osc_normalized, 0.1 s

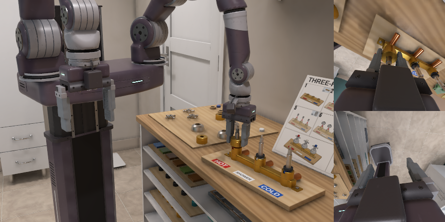R 359 -206 260, 0 0 -100, 0 -100 0, 94. L 373 302 83, -1 0 -100, 98 20 -1, 42. Base. Camera 1013 -526 491, -74 61 -29, 64 77 -1

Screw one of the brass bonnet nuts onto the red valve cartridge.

[0.000, 0.000, 0.000, 0.000, 0.000, 0.000, -1.00, -0.002, 0.001, -0.020, 0.000, 0.000, 0.000, 0.97, 0.000, 0.000, 0.000]
